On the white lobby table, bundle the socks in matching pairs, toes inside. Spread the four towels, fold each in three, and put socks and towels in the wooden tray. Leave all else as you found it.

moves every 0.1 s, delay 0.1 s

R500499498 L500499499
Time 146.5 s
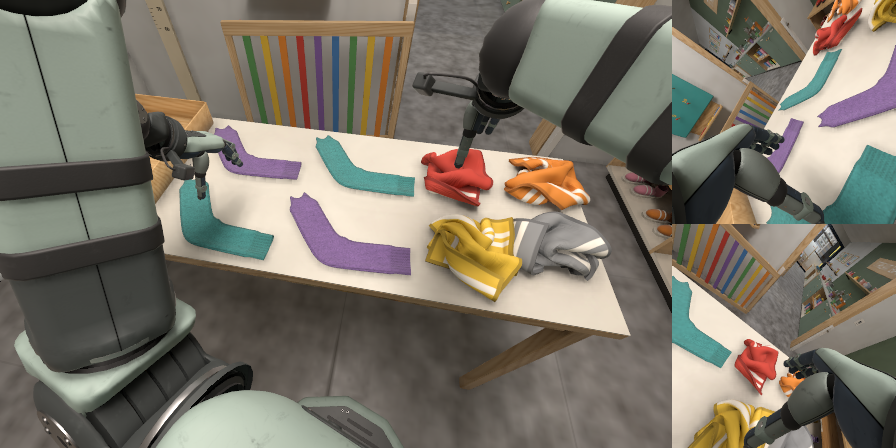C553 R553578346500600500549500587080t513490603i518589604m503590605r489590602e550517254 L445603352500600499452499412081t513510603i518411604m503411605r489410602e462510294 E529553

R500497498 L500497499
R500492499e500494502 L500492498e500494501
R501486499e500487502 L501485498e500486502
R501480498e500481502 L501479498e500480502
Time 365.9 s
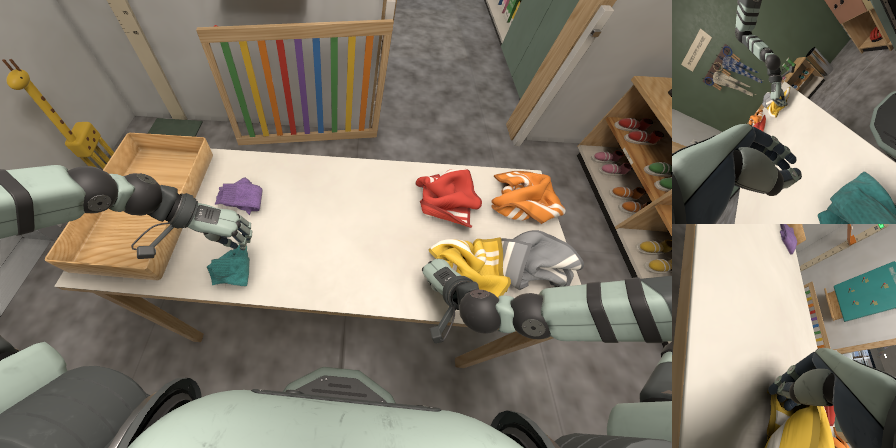C558 R558670313524595520452493588000t510546602i517539604m502541605r489538602e614580272 L447643323518598500402518501006t513470604i518452605m503451606r489451602e385557278 E505558

Rt506522488i498486493r500501500
R501498499t504510495i499495498m502497498r499508501
R501495498t502484503i500513502m501513501r499518502
R500493499t501467502i500523501m500523500r500526501
R500493499t502470503i500525501m499523500r501520500
R500493499i501523501m501514500r502511499
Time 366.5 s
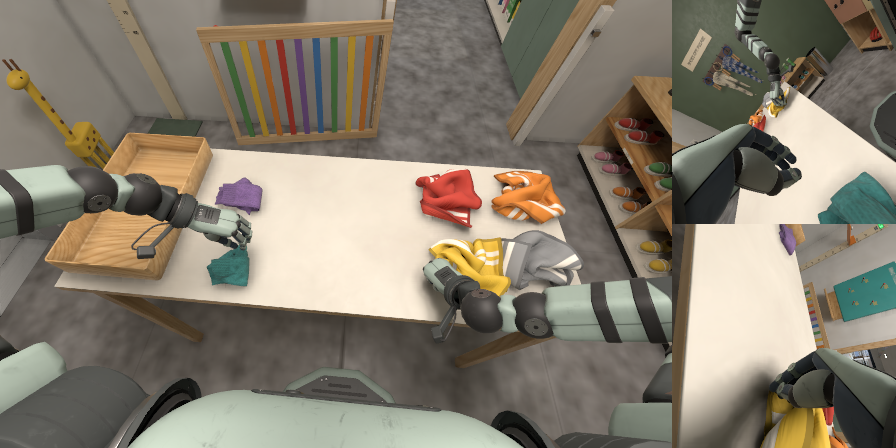C558 R558669313524595520452494588000t510541602i518544604m502549606r488554604e614579271 L447643323518598500402518501006t513470604i518452605m503451606r489451602e385557278 E505558

R500493499t501487500i500511500m501509500r501507499
R499492500498500503500e503495496
R500492500496500505500i499502500
R500492499495500506500
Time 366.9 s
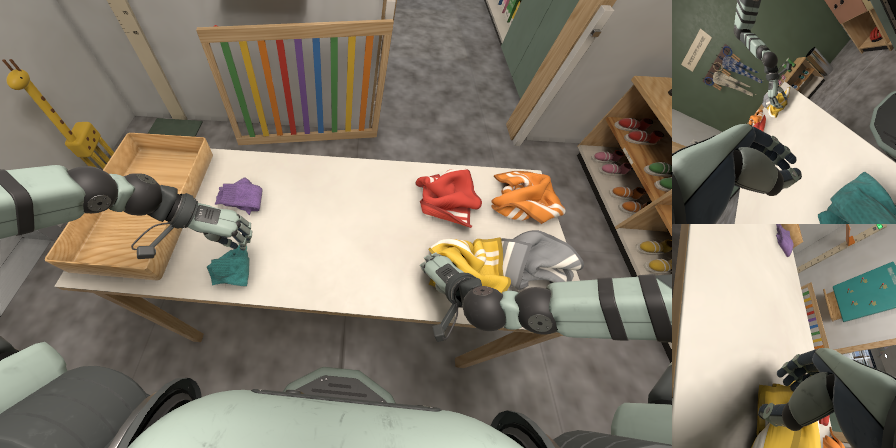C558 R557666313523595519452494588040t513514605i518567606m503566606r490567603e615577269 L447643323518598500402518501006t513470604i518452605m503451606r489451602e385557278 E505558

R500492499494500506500
R499492500494501505500t500499500
R500492500494501505500
R499492500494500506500
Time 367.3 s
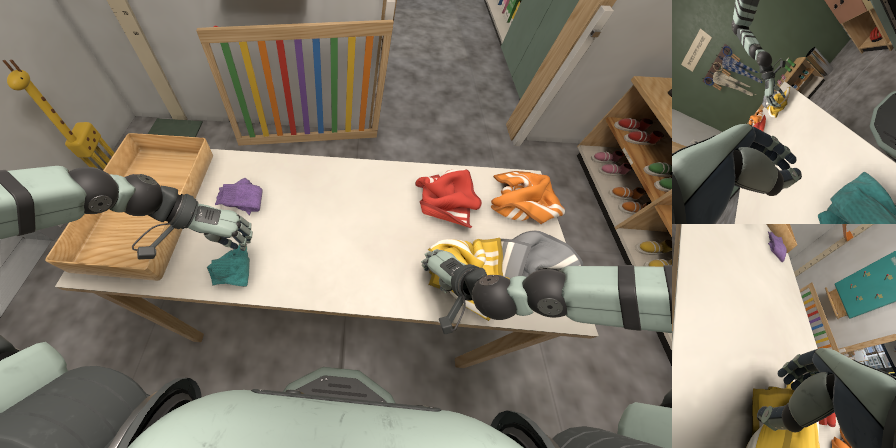C558 R557663313514598510454497589043t512512605i517568606m503568606r490568603e617571268 L447643323518598500402518501006t513470604i518452605m503451606r489451602e385557278 E505558

R500493500495500505500
R500495500497500503500
hold
hold
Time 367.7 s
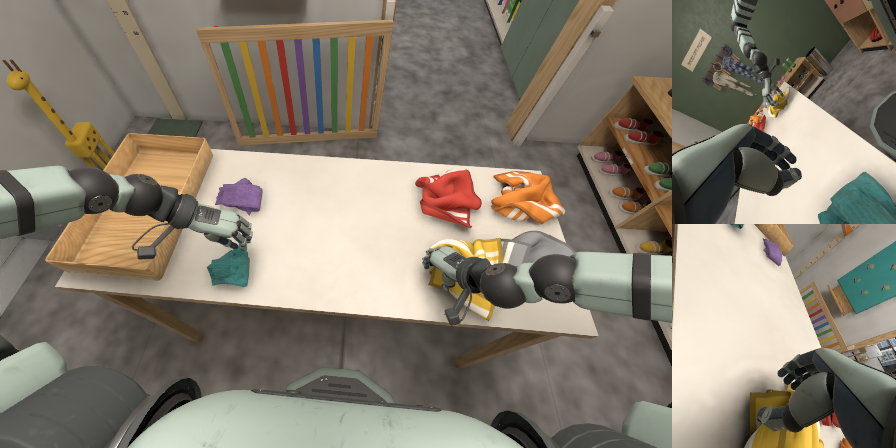C558 R556661313508600504454500589044t512511605i517568606m503568606r490568603e617568267 L447643323518598500402518501006t513470604i518452605m503451606r489451602e385557278 E505558

hold
Rt500499500i500501500m500499499
Rt500495501i499506501m501491496r500495498
Rt500487500i497514500m501477483r500480490
Rt500482499i496517499m502472468r502467470
Rt500483498i496515497m502480464r502472462
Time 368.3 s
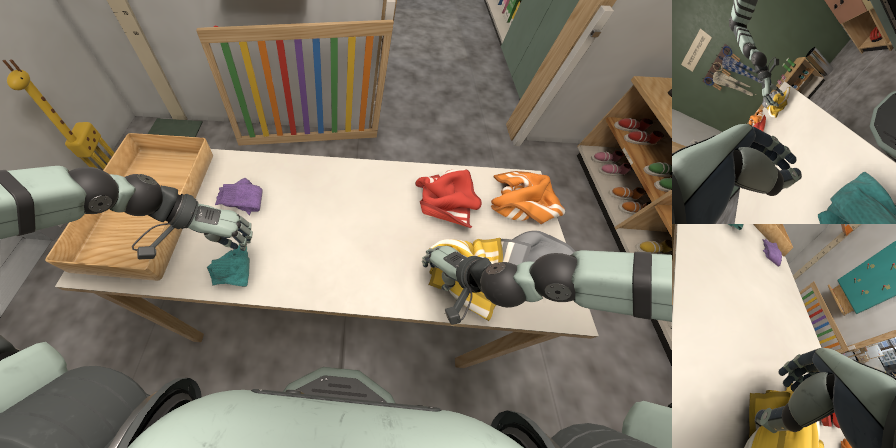C558 R556660313508600504454500589047t512506605i516574607m504557600r490561600e617568267 L447643323518598500402518501006t513470604i518452605m503451606r489451602e385557278 E505558

Rm501491475r502486465
Ri499503499
Rm500499495
Rr500500497
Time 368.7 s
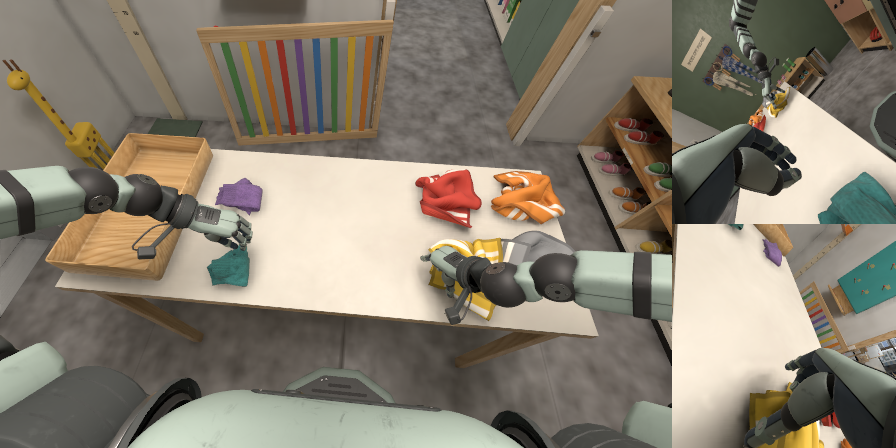C558 R556661313508600504454500589059t512490603i513587604m505537565r492533558e617568267 L447643323518598500402518501006t513470604i518452605m503451606r489451602e385557278 E505558

R501500498502499497500t500503501i500496501
R501500498505498491500t500507501i500492501
R501500497508496486500t500510501i500489501
R501500498509495484500t500511500i500489500
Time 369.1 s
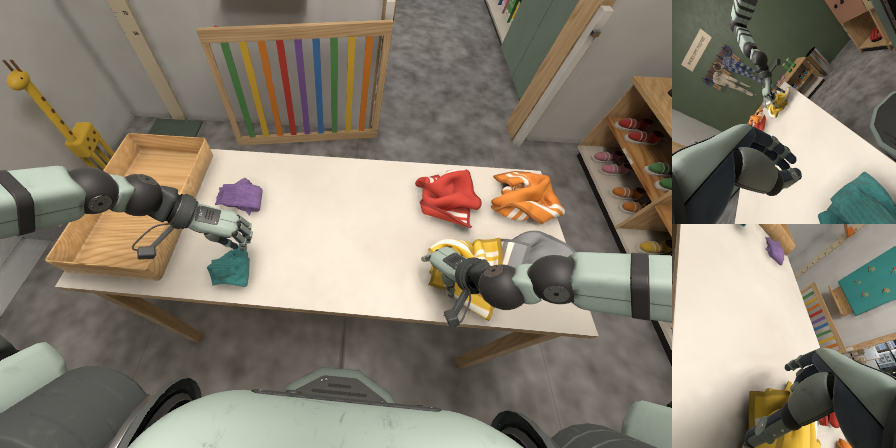C558 R557661313514599508452500588055t512492604i513584605m505536562r492533556e616568268 L447643323518598500402518501006t513470604i518452605m503451606r489451602e385557278 E505558

R502501498507497488500t500511500i500490500
R502503498504498494500t500511500i500489500
R502504499t500511500i500489500
R503504500500500500500t500511500i500489500
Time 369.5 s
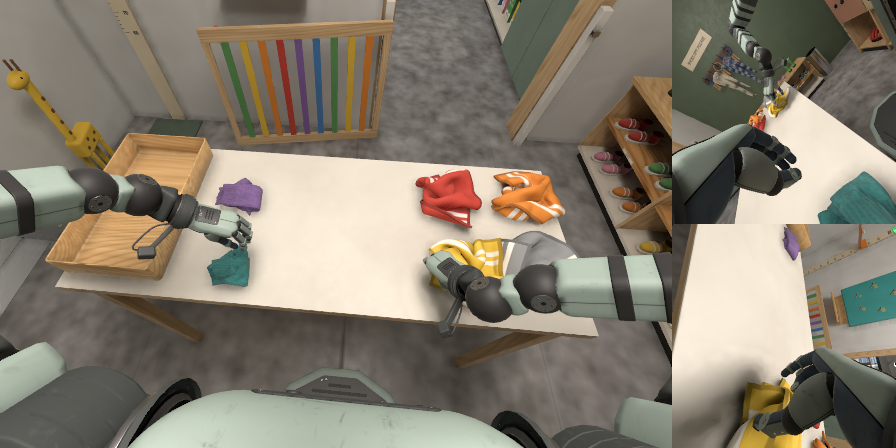C558 R558661313529594518448500585035t512506604i513571605m505536562r492533556e614570272 L447643323518598500402518501006t513470604i518452605m503451606r489451602e385557278 E505558

R502503500t500510500i500495500
Rt500504500i500498500
Rt501505499i501492499r500500499
R500500499t500499500i500499500r500501500
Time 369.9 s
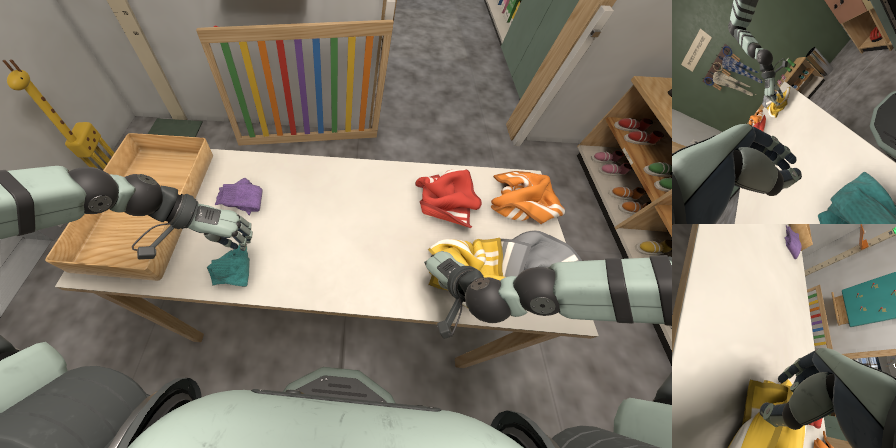C558 R559662313530594518448500585019t512517605i513562605m505536562r492533556e614571272 L447643323518598500402518501006t513470604i518452605m503451606r489451602e385557278 E505558

Rt500502500i500499500
Rt500507499i500494499m500500499r500500499
Rt500501500i499500500m500501500r500499500
Rt500503500i500497500r500499500
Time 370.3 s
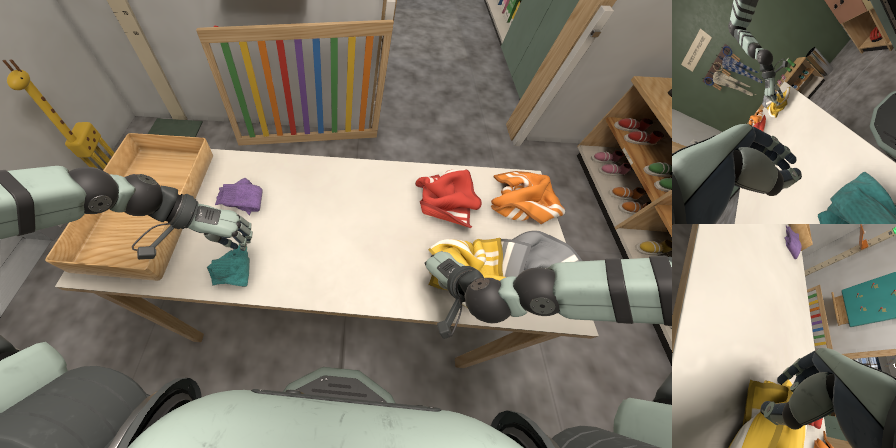C558 R558663313529594518448500585012t513521604i513556605m505536562r492534555e614571272 L447643323518598500402518501006t513470604i518452605m503451606r489451602e385557278 E505558

Rt500498501i500504501m500500501r500500501
hold
Rt500498500
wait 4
R501503499501500501500
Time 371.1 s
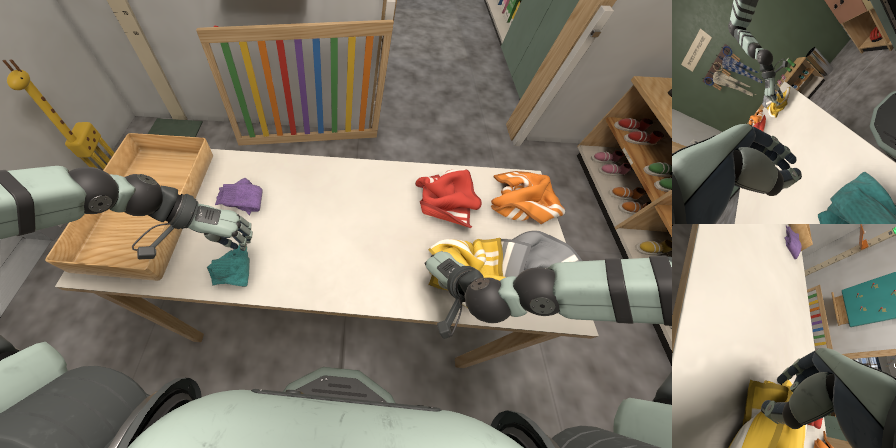C558 R558663313529594518448500585016t512519604i513559606m505536563r492534556e614571272 L447643323518598500402518501006t513470604i518452605m503451606r489451602e385557278 E505558

R502507500502501501500
R504510500502501501500
R504509500502501501500e503514495
R503509499502501501500e503513494
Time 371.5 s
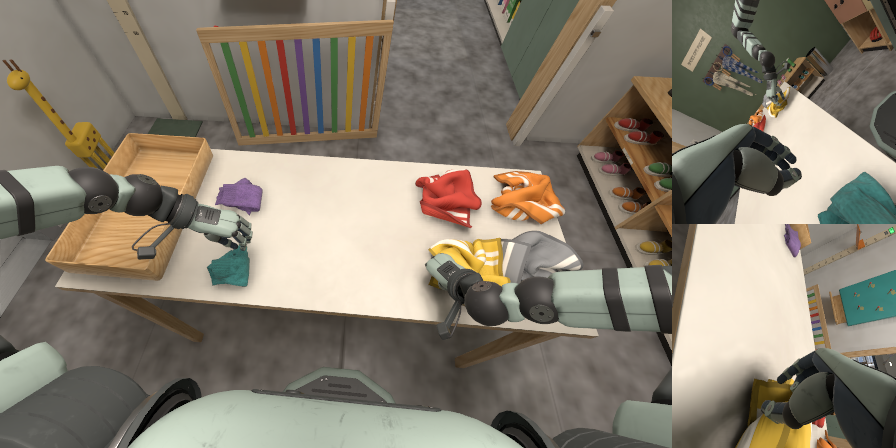C558 R559666313528594520449498586016t512519604i513559606m505536563r492534556e615574271 L447643323518598500402518501006t513470604i518452605m503451606r489451602e385557278 E505558

R503508499502501501500e501511498
R503506500
R502506500
R502505500
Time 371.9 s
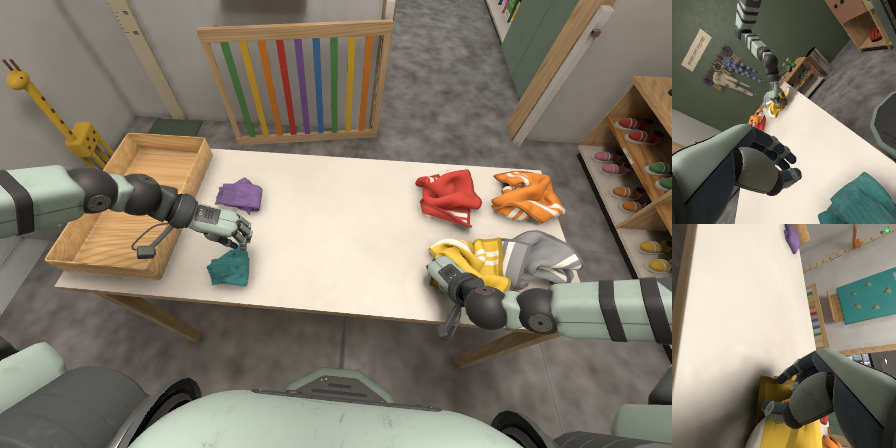C558 R560669314528594521450495586016t512519604i513559606m505536563r492534556e616578269 L447643323518598500402518501006t513470604i518452605m503451606r489451602e385557278 E505558

R502504499
R502504499
R502504499
R502504499
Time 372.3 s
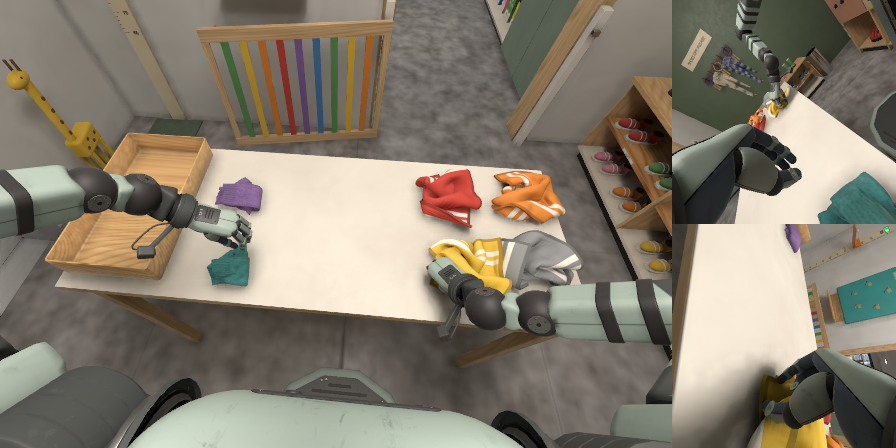C558 R561670314528594521450495586016t512520604i513560606m505536563r492534556e615579270 L447643323518598500402518501006t513470604i518452605m503451606r489451602e385557278 E505558

R502504500500500500500i499499499
hold
R502503499t501500501
R502503499t501501500i500499500
Rt501504500i501497500
Rt501505500
Ri501496500
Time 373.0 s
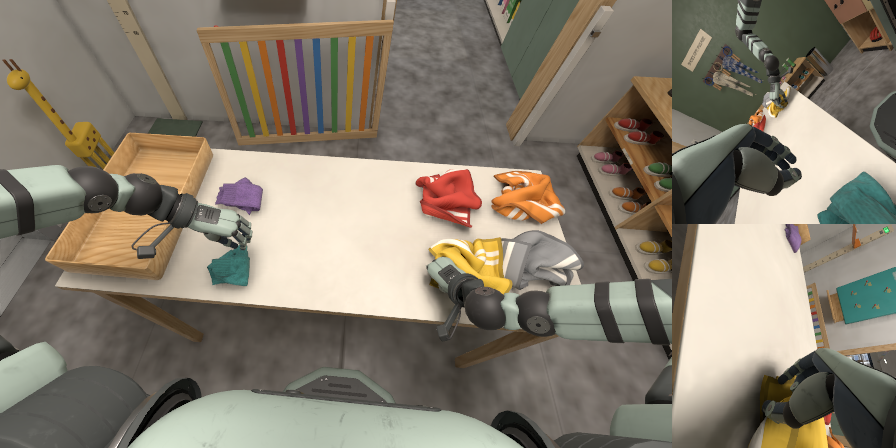C558 R561670314527594521450495586015t512520604i512559605m505536563r492534556e615579270 L447643323518598500402518501006t513470604i518452605m503451606r489451602e385557278 E505558

Rt501504500
Rt501504500
Rt501504500i500496500
Rt501504500
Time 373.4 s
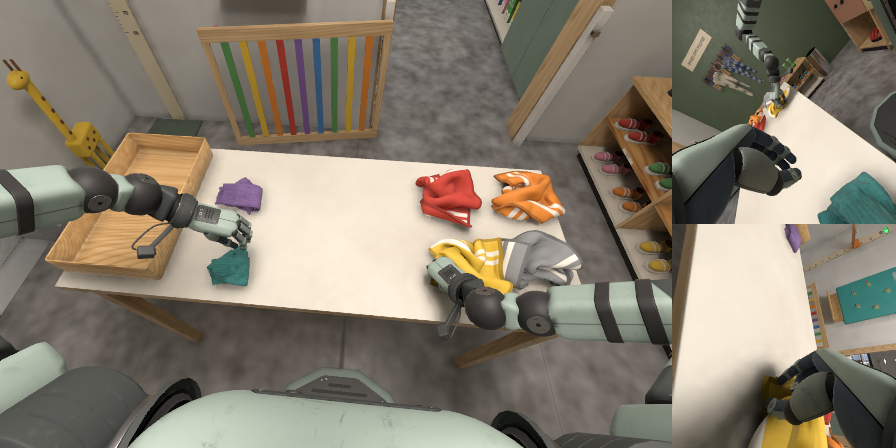C558 R561670314527594522450495586010t511524604i513557605m505536562r492534556e615579270 L447643323518598500402518501006t513470604i518452605m503451606r489451602e385557278 E505558

Rt501505500i500495500
Ri501495500
Rt502505500i501494500
Rt502505500i501493500
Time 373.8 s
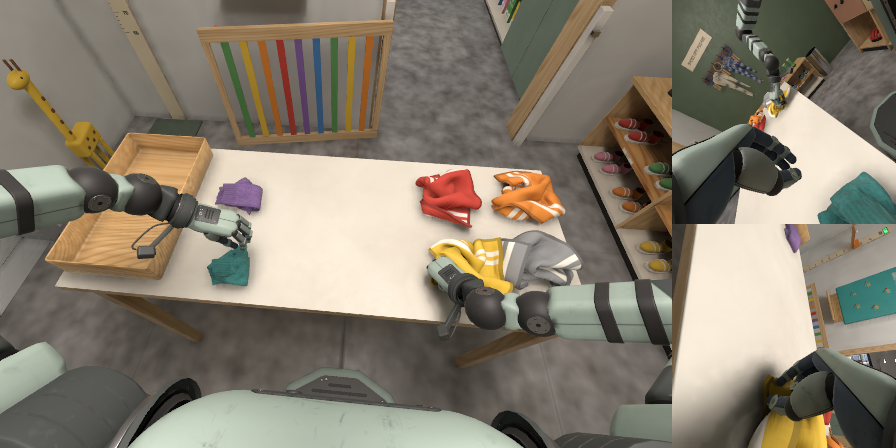C558 R561670314527594522450495586005t511528605i512556606m505536562r492534556e615579270 L447643323518598500402518501006t513470604i518452605m503451606r489451602e385557278 E505558

Rt501505500i501492500
Rt501505500i500498499
Rt501506500
Rt501506500
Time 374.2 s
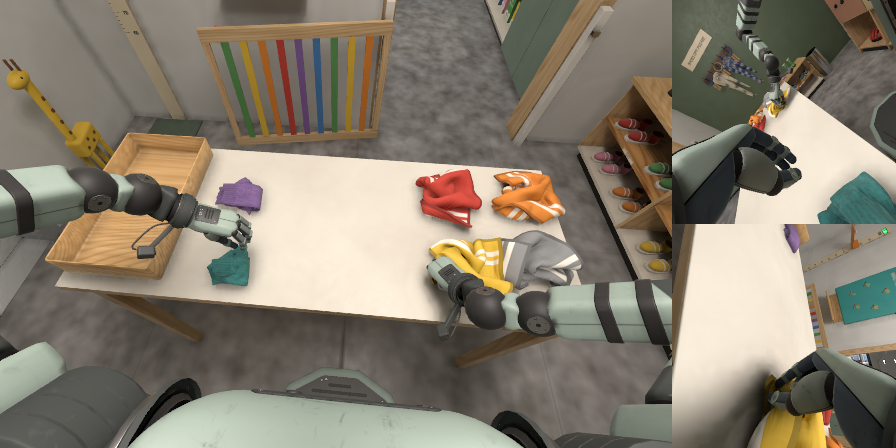C558 R561670315527594522450494586001t512532605i512554606m505536562r492534556e616579270 L448643323518598500402518501006t513470604i518452605m503451606r489451602e385557278 E505558

Rt501507499
Rt501507499i501496499
Rt502514495i502485496m500500499r500500499
Rt504524488i505475490m500500497r500500497
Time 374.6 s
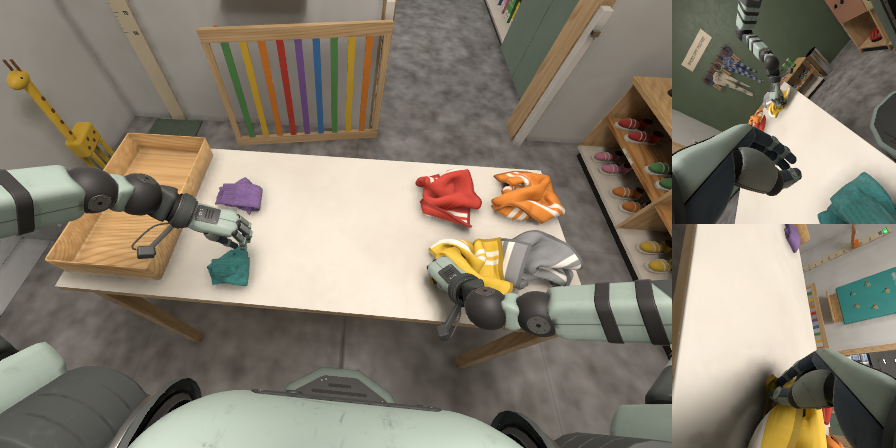C558 R561670314527594522450494586000t511536605i512555606m505536563r492534556e615579270 L447643323518598500402518501006t513470604i518452605m503451606r489451602e385557278 E505558

Rt505531484i506468485
Ri505475487m500500497
Rt505524487m500500497r500500498
Rr500500498
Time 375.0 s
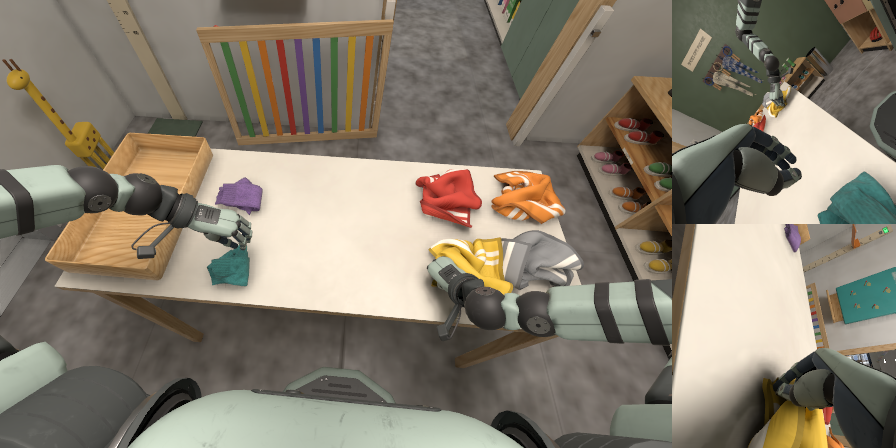C558 R561670314527594522450495586000t508545602i515543603m505538560r492534553e615579270 L447643323518598500402518501006t513470604i518452605m503451606r489451602e385557278 E505558

Rm500500498r500500498
Rm500500498r500500498
Rt508522488i503481489r500500498
R500499497t507512494i502488494m500499499r500501500
R498496497t506492501i499504500m500499500r500500503
R497493498t504477503i497518504m500497503r500499505
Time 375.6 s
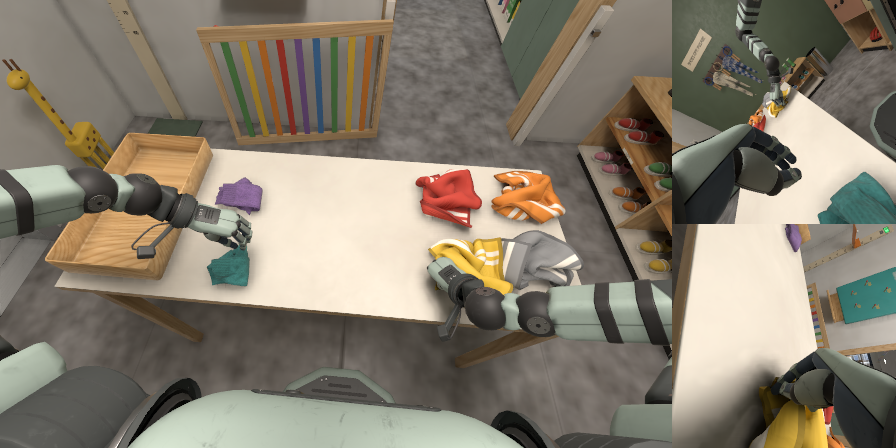C558 R561670314528594521450495586000t508547601i516538601m505540558r492534550e615579269 L447643323518598500402518501006t513470604i518452605m503451606r489451602e385557278 E505558

R496492498i497519505r500500505
R497492497t505479504
R497492497t504489502m500500501
R497491498m500500501
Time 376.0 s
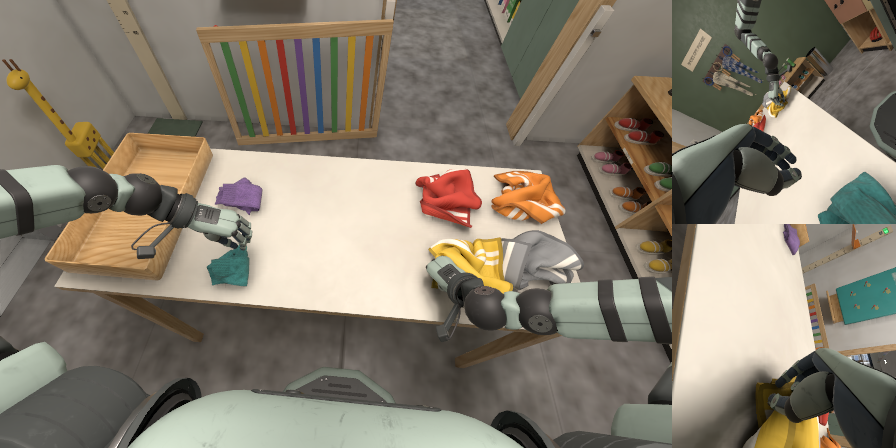C558 R560667313528594521450495586006t511527604i513554605m505537561r492534555e615577269 L447643323518598500402518501006t513470604i518452605m503451606r489451602e385557278 E505558

R497489498
R497488497t500499500
R497488497
R497488498
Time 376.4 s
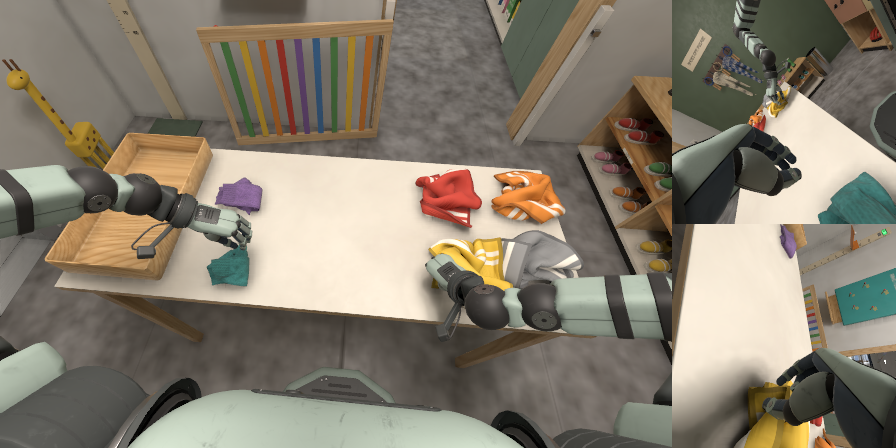C558 R558663313528594521450495586011t513522605i513556605m505537562r492534556e616575269 L447643323518598500402518501006t513470604i518452605m503451606r489451602e385557278 E505558

R497488498499500501500
R501489498496503504500
R505489498492507507500
R508489498490510508500e499481499
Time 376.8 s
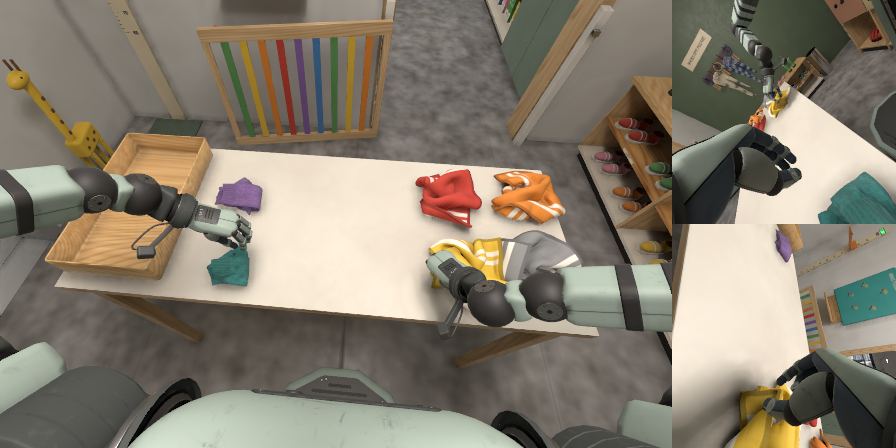C558 R557658312525595519451496587011t513522604i513556605m505537562r492534556e616570269 L447643323518598500402518501006t513470604i518452605m503451606r489451602e385557278 E505558

R509489498489510508500
R509490498489510508500
R509490498489510508500
R509489498489510508500
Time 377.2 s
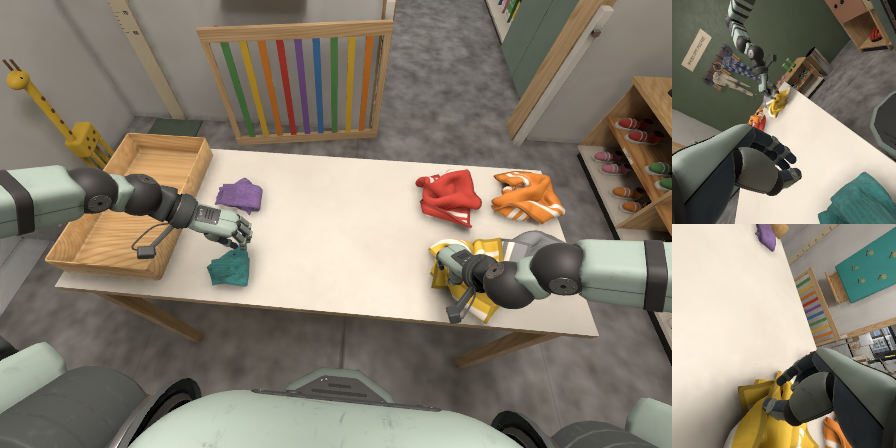C558 R560654311515599501464504593011t513522604i513556605m505537562r492534556e616562267 L447643323518598500402518501006t513470604i518452605m503451606r489451602e385557278 E505558

R508489498490510508500
R505493499494506505500
R502498499498502502500
R500500499
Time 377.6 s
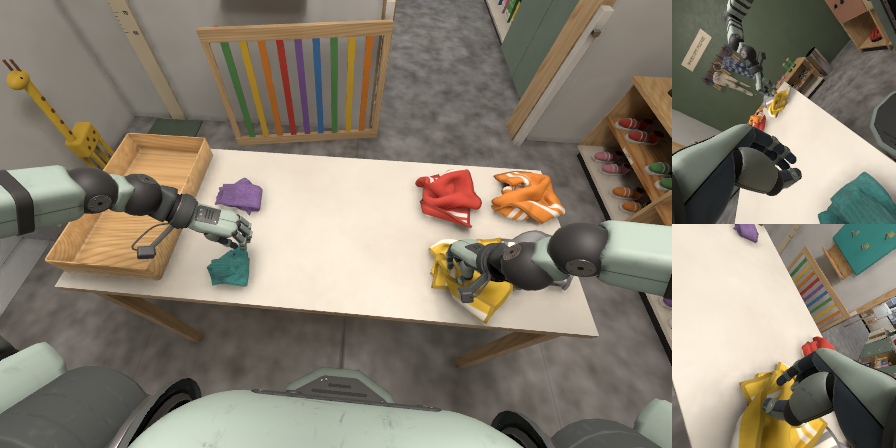C558 R563650310504599487475513596011t513522604i513556605m505537562r492534556e617559264 L447643323518598500402518501006t513470604i518452605m503451606r489451602e385557278 E505558

hold
hold
Rt500496501i500505501m500500503
Rt500487502i500514502m499501517r500498511
Rt500476500i502525500m498518535r499506532
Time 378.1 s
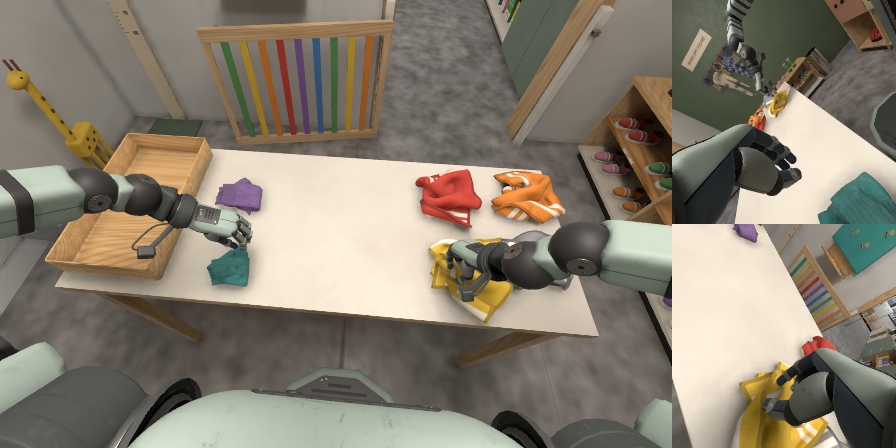C558 R563650310503599487476514596013t513522605i513557606m505537563r492534556e617559264 L447643323518598500402518501006t513470604i518452605m503451606r489451602e385557278 E505558

Rt500474498i503524498m498546538r498537545
Rt500478497i502519497m499545526r498552536
Ri504510498m500533509r499545516
Ri503505499m500517500r500522501
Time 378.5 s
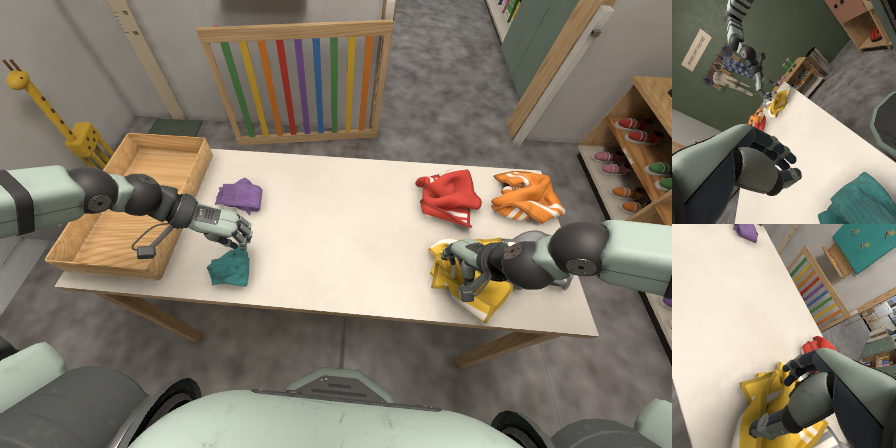C558 R563650310503599487475514596070t512495604i515584605m503572605r490562602e617559264 L447643323518598500402518501006t513470604i518452605m503451606r489451602e385557278 E505558

Rm500509499r500512498
hold
R501499499499501500500t500502501i500498501m500498500r500501499
R505500498498504500500t500505501i500495501m500494500r500494499
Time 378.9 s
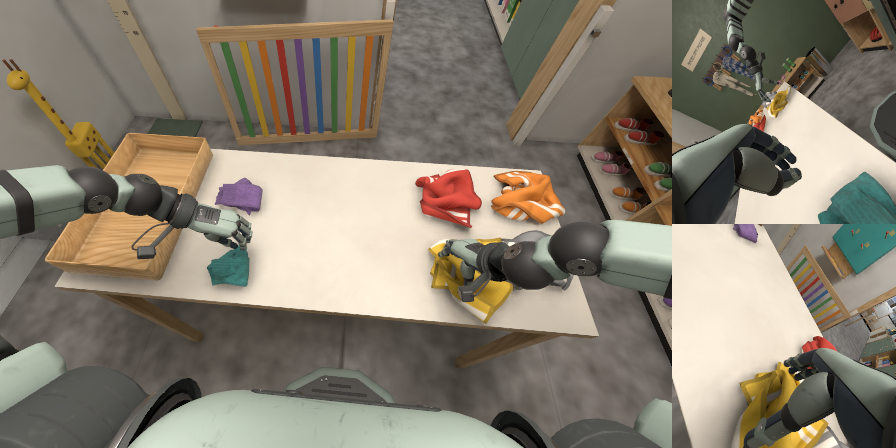C558 R563650310503599487475514596080t512489603i518589604m503589605r490588603e617559264 L447643323518598500402518501006t513470604i518452605m503451606r489451602e385557278 E505558

R509500498496507500500t500508501i500492501m500490500r500490499
R511500497495509500500t500511501i500490500m500489500r500490500
R511500497495509500500t500510501i500490500m500489500r500490500
R511500497495509500500i500490500m500489500r500489500
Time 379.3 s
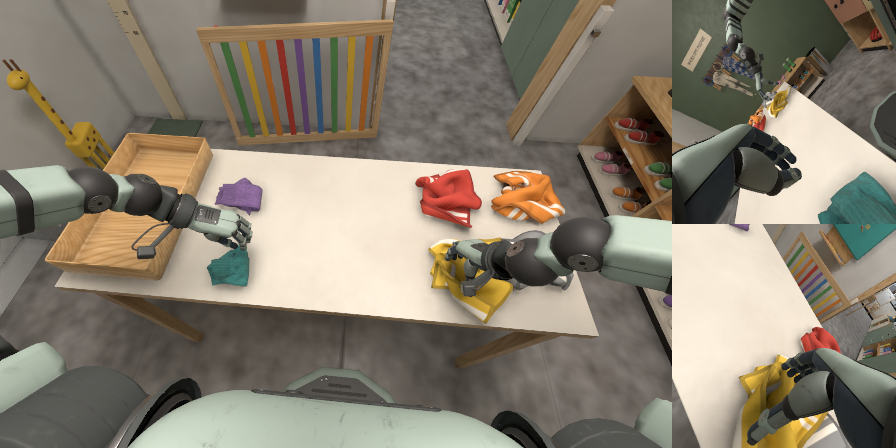C558 R566650310502598481484519597072t512496604i518581605m503580605r490579602e617557264 L447643323518598500402518501006t513470604i518452605m503451606r489451602e385557278 E505558

R511500497495509500500t500504499i500490500m500489500r500489500
R512500497495510500500t500503498i500489500m500493500r500495500
R511500497495510500500t500506499i500495500m500495500r500495500
R511500497495509500500t500509500i500495500m500496500
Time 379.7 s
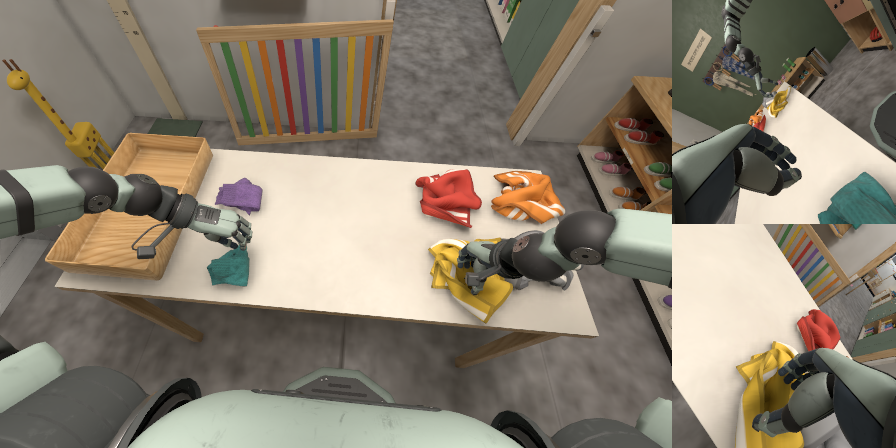C558 R570651308499597474497526597050t512504605i518568605m503567605r490567602e616556264 L447643323518598500402518501006t513470604i518452605m503451606r489451602e385557278 E505558

R511500497495509500500t500501500i500499500m500499500
R512500497495509500500t501507499i500493499m500497499
R512500496495509500500t500501500i500499500m500499500
R511500496495509500500t500504500
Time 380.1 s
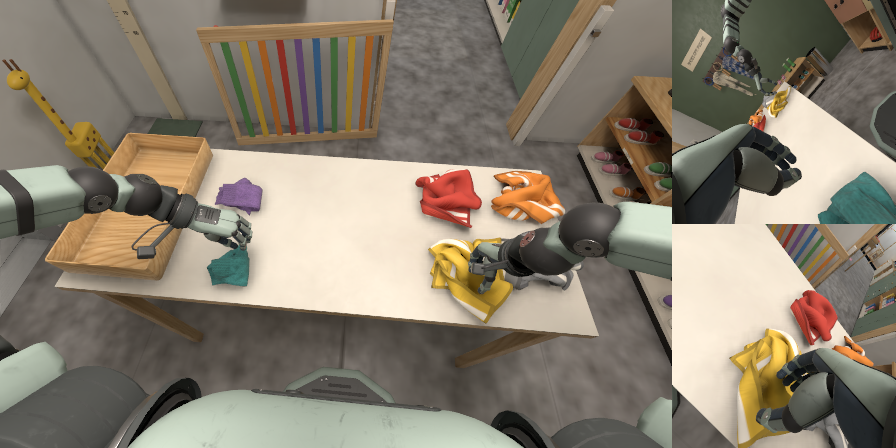C558 R575651307495594468510533594041t512510605i518563605m503564605r490564602e616555264 L447643323518598500402518501006t513470604i518452605m503451606r489451602e385557278 E505558

R511500497495510500500t500507500i500498500m500498500e500503501
R511500497495509500500t501516498i500492499m500496499e500503501
R511500497495508500500t500501500i500501500m500501500
R507500498497505500500
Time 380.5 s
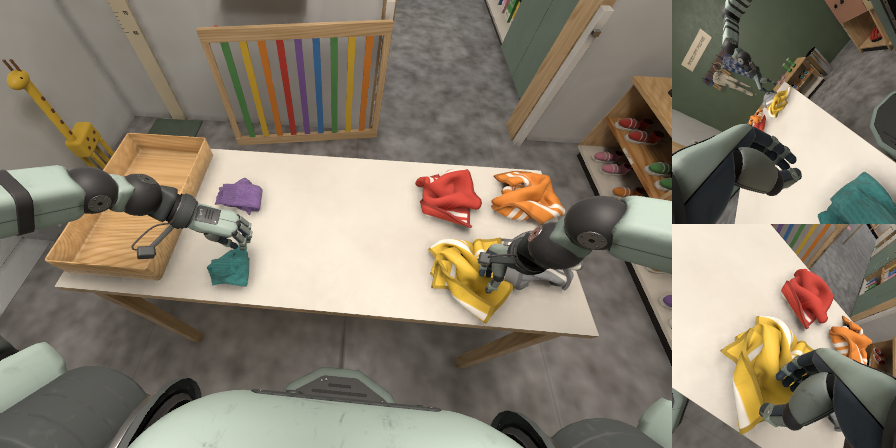C558 R580651306489592461523540589029t513519604i518559605m503561605r490564602e617555263 L447643323518598500402518501006t513470604i518452605m503451606r489451602e385557278 E505558

hold
Rm500501500
Rt500499500
R500500499500501500500
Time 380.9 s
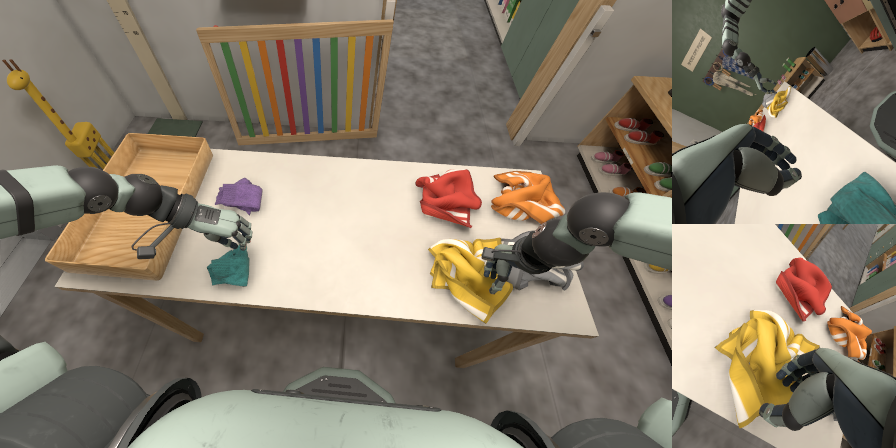C558 R581651306487591460527542586035t513516604i518563605m503563605r490564602e616555263 L447643323518598500402518501006t513470604i518452605m503451606r489451602e385557278 E505558

R500504498500504500500
R500508497499507500500
R500511496498509501500
R499511497498509501500
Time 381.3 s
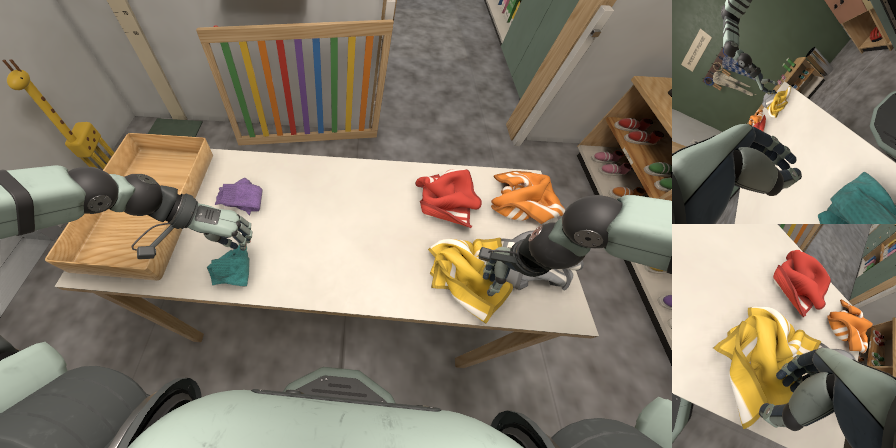C558 R581653305484590460533543584035t513515604i518563605m503563605r490564602e616556264 L447643323518598500402518501006t513470604i518452605m503451606r489451602e385557278 E505558

R499511497499509501500
R500511497499509501500
R500511496498509501500
R500510496498508501500
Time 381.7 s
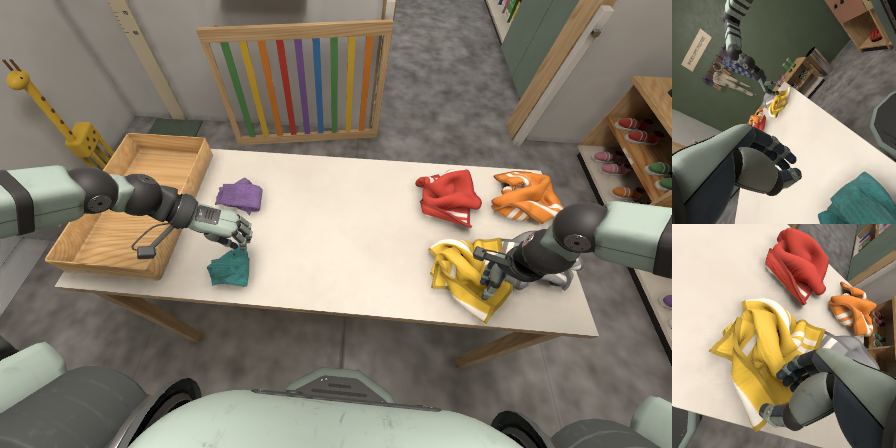C558 R581658304478589460543546578035t513515604i518563605m503563605r490564602e615558267 L447643323518598500402518501006t513470604i518452605m503451606r489451602e385557278 E505558

R500510497499505500500
R500510499
R500510499
R500510499
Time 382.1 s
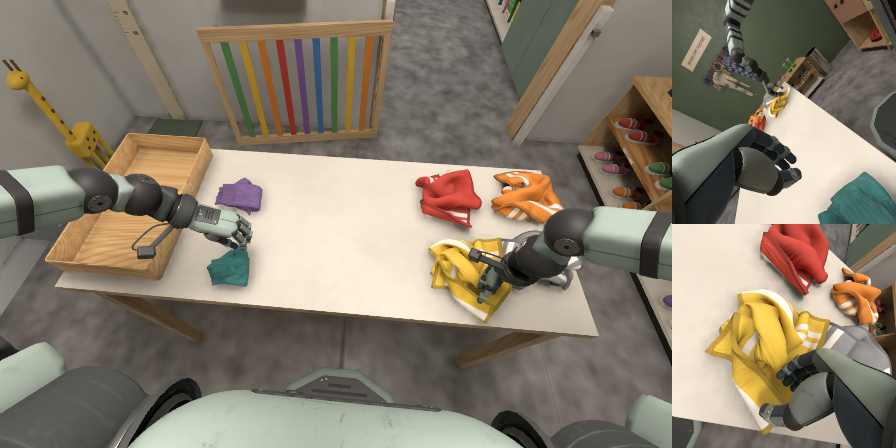C558 R581663303475588460548547574035t513515604i518563605m503563605r490564602e614561269 L447643323518598500402518501006t513470604i518452605m503451606r489451602e385557278 E505558

R500510499
R500509499
R499506497
R497502496
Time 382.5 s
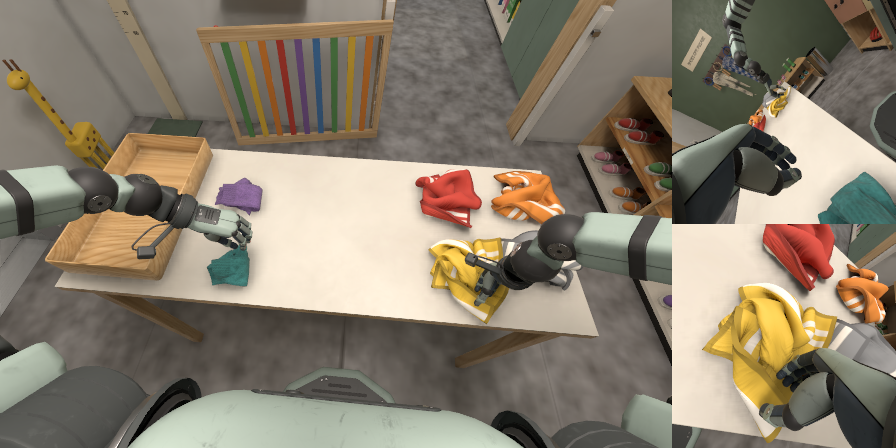C558 R581667303475588460548547574035t513515604i518563605m503563605r490564602e614562271 L447643323518598500402518501006t513470604i518452605m503451606r489451602e385557278 E505558

R496500494
R497500493500500501500
R497500493m500500501
R497500494
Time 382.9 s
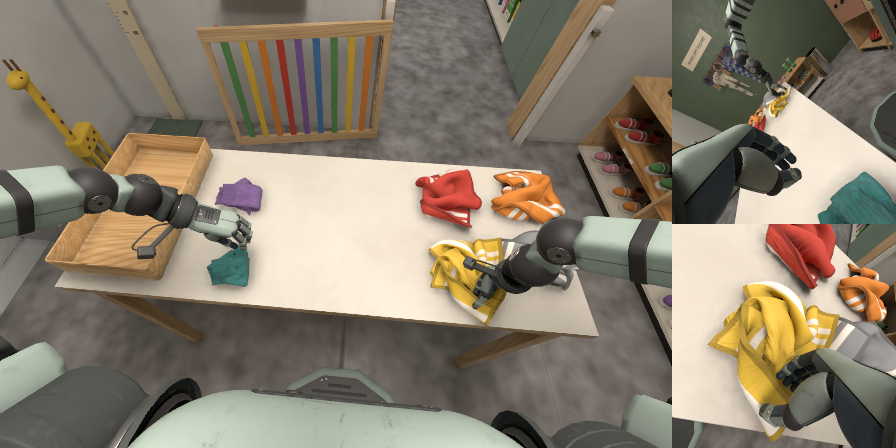C558 R579667301475588461548547574035t513515604i518563605m503563605r490564602e614563270 L447643323518598500402518501006t513470604i518452605m503451606r489451602e385557278 E505558

hold
Ri500501500
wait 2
Rt500503500i500497500m500496500r500497500
Rt500505500i500496500m500494499r500495500
Ri500496500
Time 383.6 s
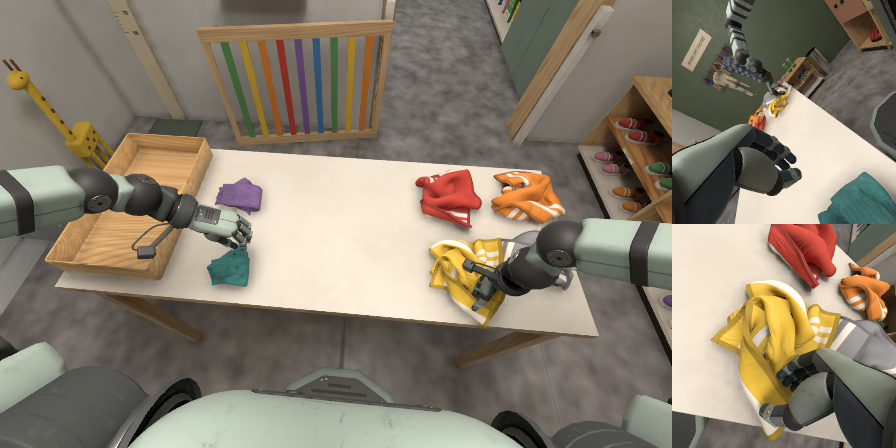C558 R579667301475588461548547574034t513516604i518563605m503562606r490563602e614563270 L447643323518598500402518501006t513470604i518452605m503451606r489451602e385557278 E505558

Rt500504500i500496500m500494500r500495500
Rt500504500i500496500r500495500
Rt500504500i500496500m500496500r500495500
Rt500504500i500496500m500495500r500495500
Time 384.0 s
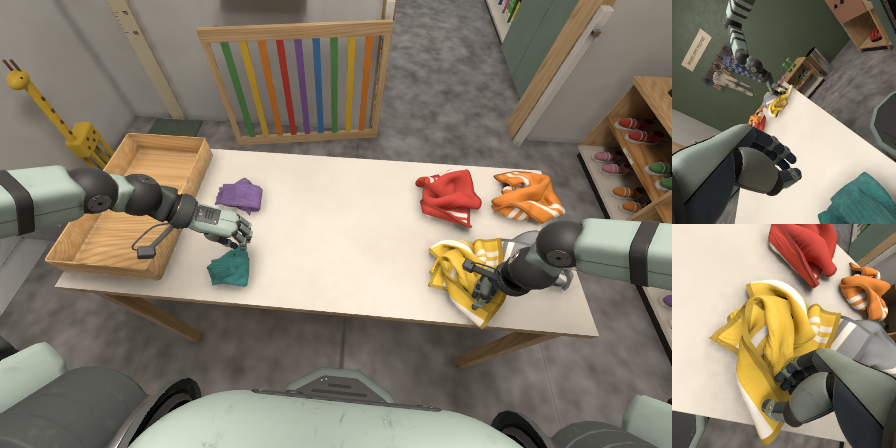C558 R579667300475588460548547574022t513521604i518557605m503555605r490557602e614563270 L447643323518598500402518501006t513470604i518452605m503451606r489451602e385557278 E505558

Rt500504500i500496500m500495500r500495500
Rt500504500i500496500m500495500r500495500
Rt500504500i500496500m500495500r500495500
Rt500505500i500496500m500495500r500495500
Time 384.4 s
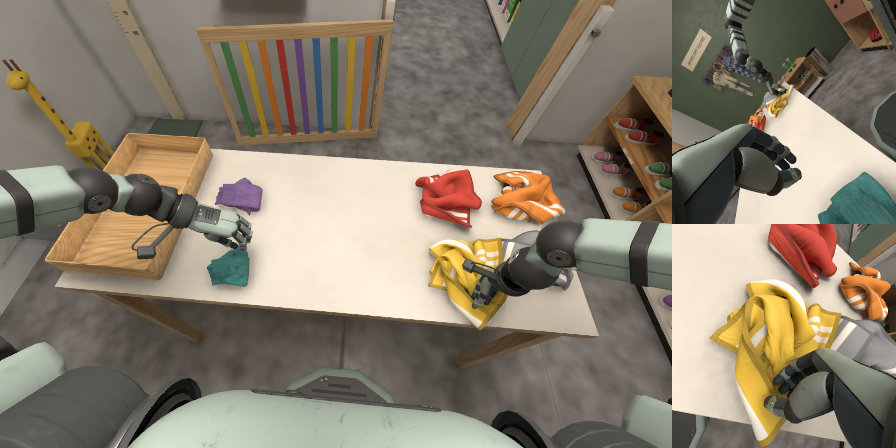C558 R579667300475588460548547574013t513526605i518552605m503550605r490551602e614563270 L447643323518598500402518501006t513470604i518452605m503451606r489451602e385557278 E505558

Rt500505500i500496500m500495500r500495500
Rt500505500i500496500m500494500r500495500
Rt500505500i500495500m500494500r500495500
Rt500505500i500495500m500494500r500495500
